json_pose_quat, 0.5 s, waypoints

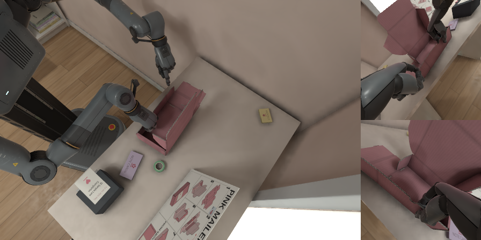R 516 34 44, -17 6 -98, 96 -23 -18, 0, tips 17 37 123, 24 51 125, 6 51 125, -13 49 121. L 517 276 83, -8 3 -100, -73 68 8, 0, tips 35 -77 94, 29 -110 121, 6 -41 64, -13 -37 60. Base. Camera 724 -257 878, -8 37 -92, 97 25 1
{"right": {"position": [0.516, 0.034, 0.044], "rotation": [0.076, -0.783, -0.615, 0.047], "gripper": 0.000, "thumb": [0.017, 0.037, 0.123], "index": [0.024, 0.051, 0.125], "middle": [0.006, 0.051, 0.125], "ring": [-0.013, 0.049, 0.121]}, "left": {"position": [0.517, 0.276, 0.083], "rotation": [0.030, 0.399, -0.916, -0.029], "gripper": 0.000, "thumb": [0.035, -0.077, 0.094], "index": [0.029, -0.110, 0.121], "middle": [0.006, -0.041, 0.064], "ring": [-0.013, -0.037, 0.060]}, "base": [0.000, 0.000, 0.000]}

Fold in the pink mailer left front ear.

{"right": {"position": [0.516, 0.034, 0.042], "rotation": [0.077, -0.783, -0.615, 0.049], "thumb": [0.022, 0.067, 0.109], "index": [0.022, 0.033, 0.116], "middle": [0.006, 0.047, 0.123], "ring": [-0.013, 0.044, 0.119]}, "left": {"position": [0.568, 0.238, 0.053], "rotation": [0.085, 0.365, -0.924, -0.078], "thumb": [0.035, -0.078, 0.095], "index": [0.030, -0.110, 0.121]}, "base": [0.000, 0.000, -0.001]}
